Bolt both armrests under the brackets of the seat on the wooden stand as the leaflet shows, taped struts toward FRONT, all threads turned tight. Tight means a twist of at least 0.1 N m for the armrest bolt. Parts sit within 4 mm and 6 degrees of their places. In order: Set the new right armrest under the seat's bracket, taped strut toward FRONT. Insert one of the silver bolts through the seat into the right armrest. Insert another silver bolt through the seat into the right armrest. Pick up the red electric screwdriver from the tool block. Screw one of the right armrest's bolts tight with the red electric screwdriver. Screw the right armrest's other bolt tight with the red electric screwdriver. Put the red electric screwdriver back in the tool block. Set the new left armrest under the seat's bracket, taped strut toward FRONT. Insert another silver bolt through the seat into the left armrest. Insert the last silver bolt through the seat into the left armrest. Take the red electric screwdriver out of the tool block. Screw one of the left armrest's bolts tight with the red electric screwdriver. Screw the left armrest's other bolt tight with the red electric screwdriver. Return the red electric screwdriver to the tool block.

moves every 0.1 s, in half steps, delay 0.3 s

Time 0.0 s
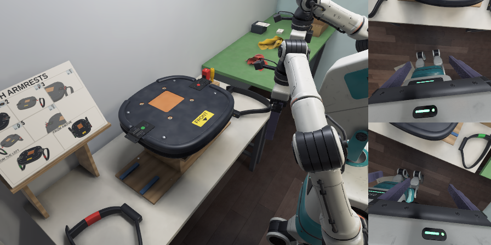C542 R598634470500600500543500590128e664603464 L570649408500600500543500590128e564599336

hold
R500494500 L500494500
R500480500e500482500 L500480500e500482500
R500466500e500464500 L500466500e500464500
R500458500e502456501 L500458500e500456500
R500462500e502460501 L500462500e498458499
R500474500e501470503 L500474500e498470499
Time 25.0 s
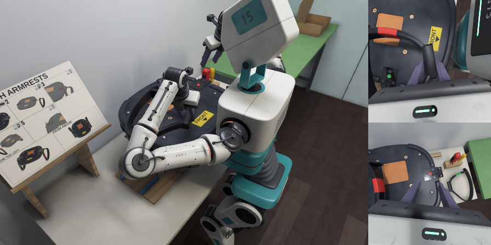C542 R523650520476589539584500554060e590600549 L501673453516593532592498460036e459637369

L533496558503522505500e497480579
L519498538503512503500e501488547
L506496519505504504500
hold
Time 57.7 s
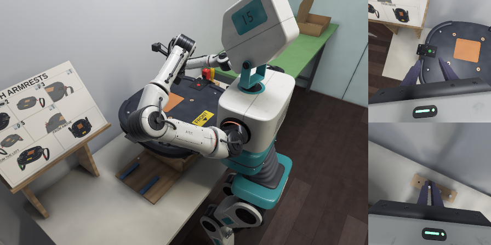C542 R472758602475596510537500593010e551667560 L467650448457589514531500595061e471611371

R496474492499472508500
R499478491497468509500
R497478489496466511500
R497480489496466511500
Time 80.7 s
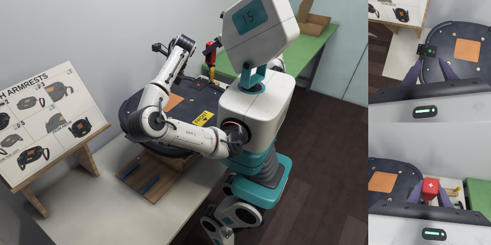C542 R523650551443570544561499579042e611633568 L467650448457589514531500595061e471611371

hold
hold
R497522503
hold
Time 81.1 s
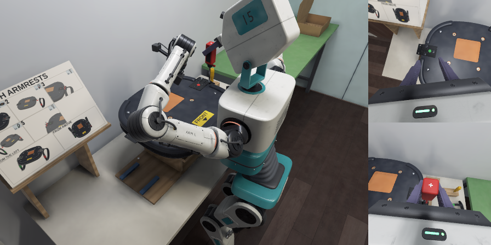C542 R523650551443570544561499579042e612634568 L467650448457589514531500595061e471611371

hold
R499522502
hold
hold
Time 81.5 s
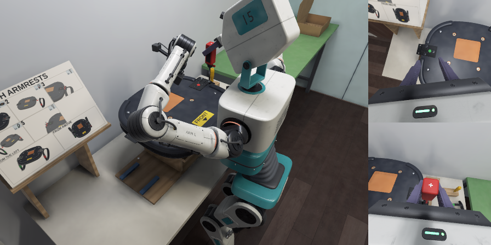C542 R523650551444570544561499579042e611634569 L467650448457589514531500595061e471611371

hold
hold
hold
R499520502
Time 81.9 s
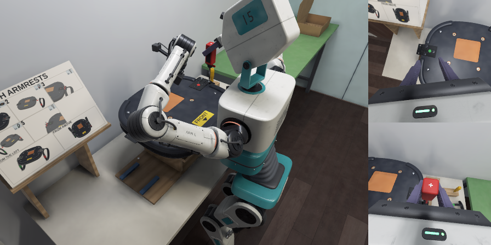C542 R523651551443570544561499579042e612634569 L467650448457589514531500595061e471611371

hold
hold
hold
hold
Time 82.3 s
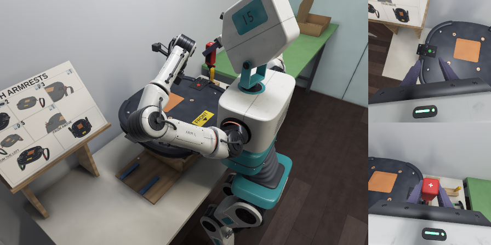C542 R523651551443570544561499579042e612634569 L467650448457589514531500595061e471611371

R501518504496504499500
hold
hold
hold
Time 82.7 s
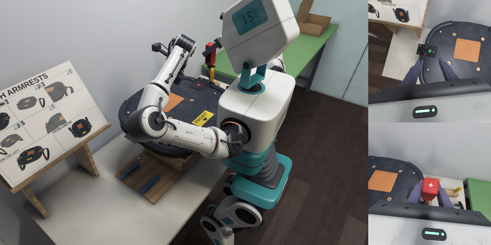C542 R523651551443570543559499580042e612634569 L467650448457589514531500595061e471611371

hold
hold
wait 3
R499512502497500497500
R497506501497496497500
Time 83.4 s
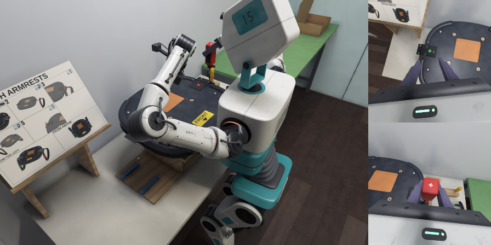C542 R523651551443570543560499580042e612634569 L467650448457589514531500595061e471611371

R500504500
R501500498498498499500
R501494498
R501490498
R501488498
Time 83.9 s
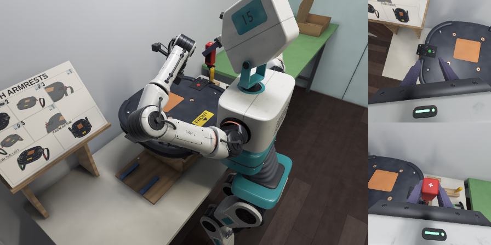C542 R523651551443571541558500581042e613635569 L467650448457589514531500595061e471611371

hold
hold
hold
R500490500
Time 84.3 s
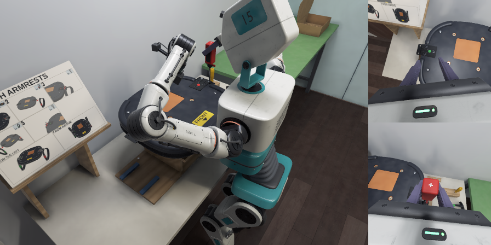C542 R523650551443571541558500582042e612634569 L467650448457589514531500595061e471611371

R501482503
R504478520503508497500e496482494
R506482544506518496500
R505502561505516497500
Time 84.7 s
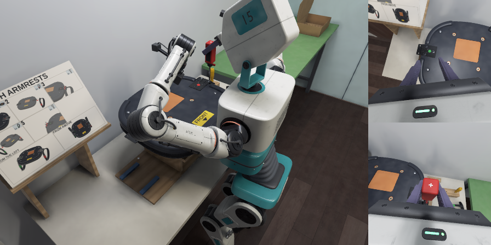C542 R523648551442571541558500582042e612634568 L467650448457589514531500595061e471611371

R504528571504510499500
R502550575
R499562571500498500500
R497568571498496499500
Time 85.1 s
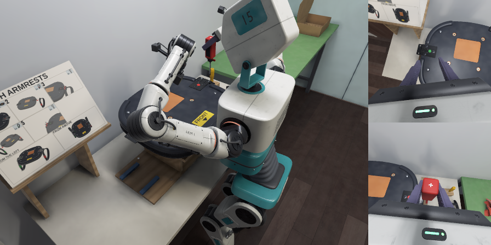C542 R524649564449571549566496575042e613635569 L467650448457589514531500595061e471611371

R497568571497496501500
R499566571499496502500
R499566571499494502500
R497566571499494502500
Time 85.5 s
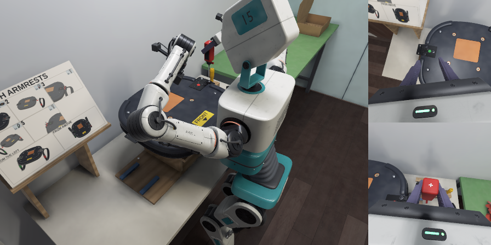C542 R523663580448571547564497576042e623648568 L467650448457589514531500595061e471611371

R497566571499496502500
R497566571499496502500
R497566571499494502500
R499562567
